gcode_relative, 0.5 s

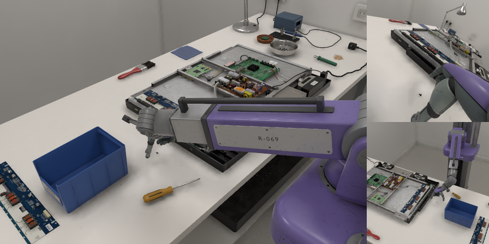R 651 73 846, 21 7 -97, 27 -96 0, 64, tips 15 -9 122, 16 103 118, 6 37 87, -9 32 78, -18 32 71. Camera -45 626 1596, 57 -56 -59, -71 -70 -2

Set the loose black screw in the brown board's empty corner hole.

G91 G1 X0.0 Y-0.4 Z-8.9 A-0.5 B3.5 C0.0 S41.8
M100 (thumb) -0.4 12.3 0.2
M100 (index) 0.0 -25.4 -12.7
